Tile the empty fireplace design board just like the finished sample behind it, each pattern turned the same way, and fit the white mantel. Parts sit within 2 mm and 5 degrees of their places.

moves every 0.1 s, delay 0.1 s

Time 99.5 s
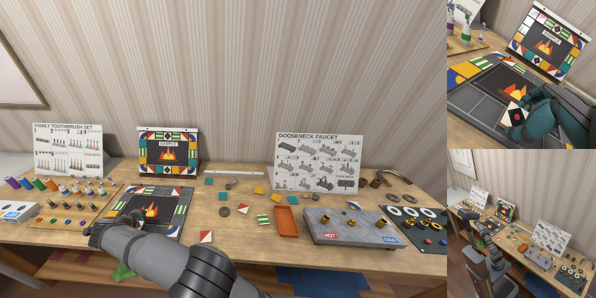C533 R415645330477597505516498599039t513514604i518565605m503566605e494577271

R501507500
R501506500
R501504500
Rt500513498i500492499m501494499
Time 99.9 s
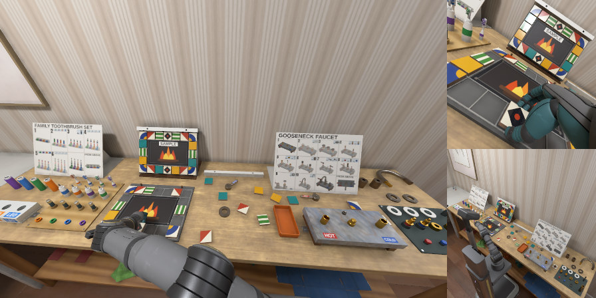C533 R416648330477597505516498599039t513514604i518565605m503566605e493578271

R501501501t500505500i500497500m500498500
R501501500t500499500i500501500m500501500
Rt500499500i500501500
R501500500t500499500i500502500m500502500
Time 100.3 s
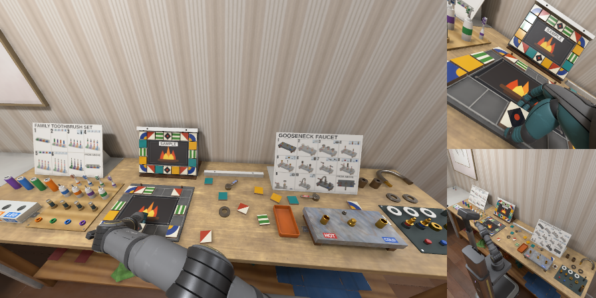C533 R416648330477597505516498599043t513512605i518567605m503568605e493578271

Rt500498500i500502500m500502500
Rt500494500i500506500m500506500
Ri500505500m500506500
Rt500497500i500503500m500506500
R502495501m500504500
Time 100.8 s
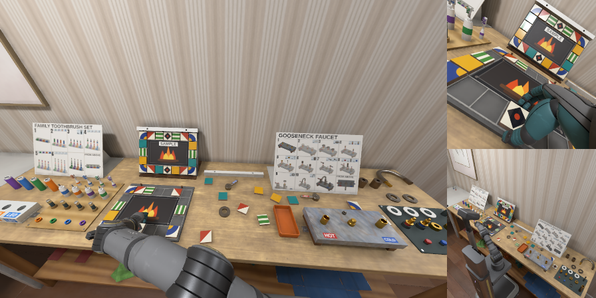C533 R416648330477597505516498599053t513507605i518572605m503573605e493578271

R503482500m500503500
R511470499m500499500
R528464498m500497500
R545468496
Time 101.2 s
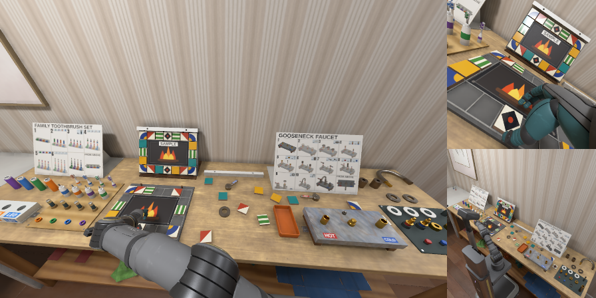C534 R417641331477597506516498599054t513507605i518572605m503575605e494575271

R559476495m500498500
R565486494500499499500
R568493494500497496500
R568498494499494493500
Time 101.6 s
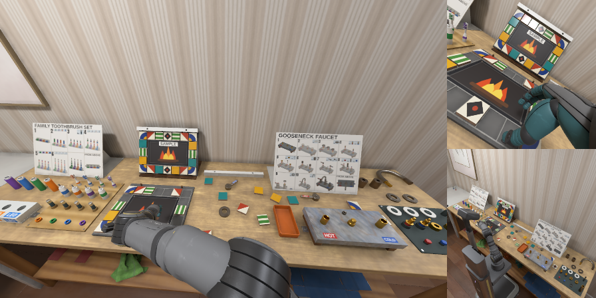C533 R440634328477597506514498599053t513507605i518572605m503573605e514560265

R568499495499491490500
R568501495499490489500
R568503494499490488500
R565508494499490489500
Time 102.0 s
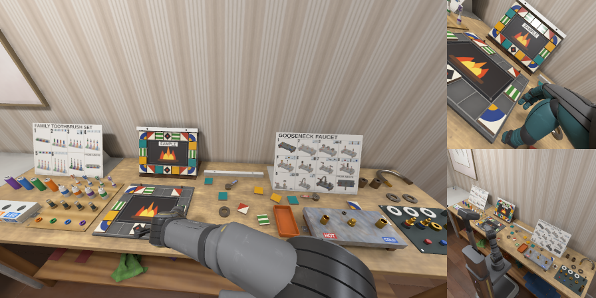C533 R461634326487599503504497600053t513507605i518572605m503573605e527554262

R559513495499491490500
R548519496500492492500
R532522497500495494500
R517520498
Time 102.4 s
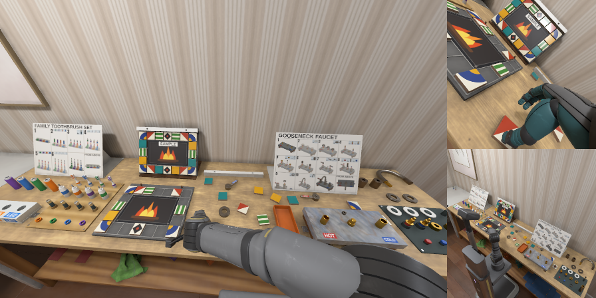C533 R482640324498600502492497600053t513507605i518572605m503573605e542552259

R507513500
hold
R501501501
hold
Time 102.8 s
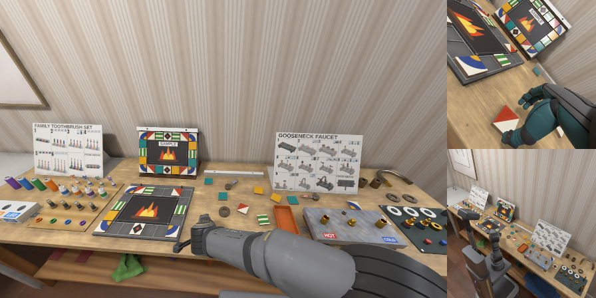C533 R484643324500600502492498600053t513507605i518572605m503573605e541552259

hold
R500505501
R500511502499499500500
R500515502
R501516502
R501513501500500500500
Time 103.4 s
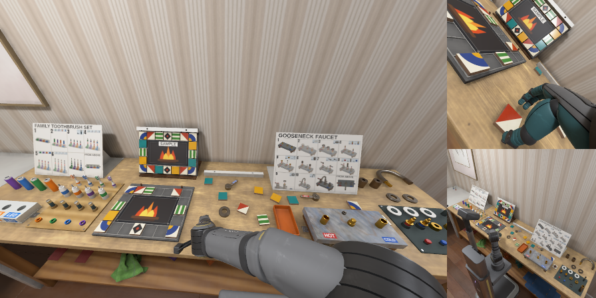C533 R483646324500600501491499600053t513507605i518572605m503573605e539553260

R501510500t500502500i500497500m500497500
R501506500t500508500i500495500m500492500
R501504500t500509500i500495500m500495500
Rt500504500i500495500m500495500
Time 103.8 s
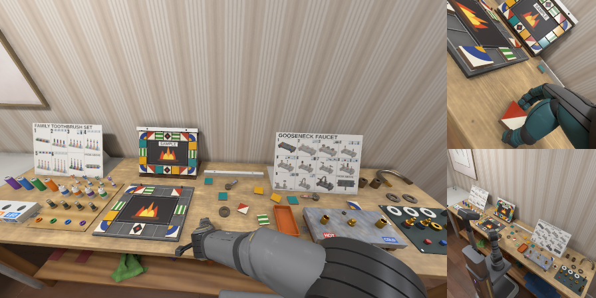C533 R483651324500600502491498600045t513511605i518568605m503568605e536553261

Rt500499500i500495500m500499500
Rt500502500i500498500
Rt501511498i500495499m500497499
Rt501519497i500492499m500495499
Rt501519497i500490499m500494499
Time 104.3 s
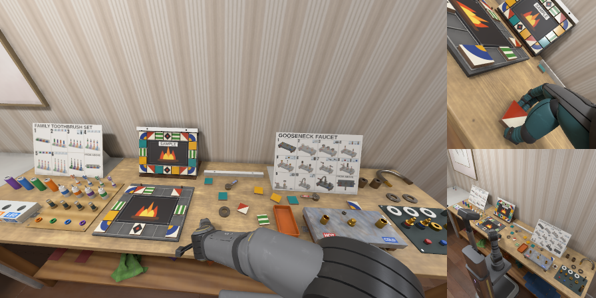C533 R483651324500600502491498600039t513514604i518566605m503566605e536553261

Rt501518496i499488498m500493498
R500492501
R500479501
R490468502500501500500i500488498m500493499
R472465503500503500500
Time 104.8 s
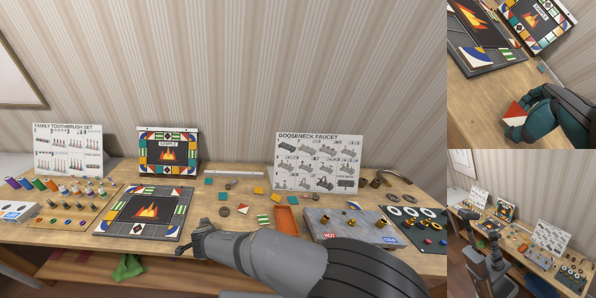C533 R483647324500600502491498600039t513514604i517565605m503566605e539553260

R454471505500505500500
R442481506500506500500
R436491507500506500500
R433498507500506500500
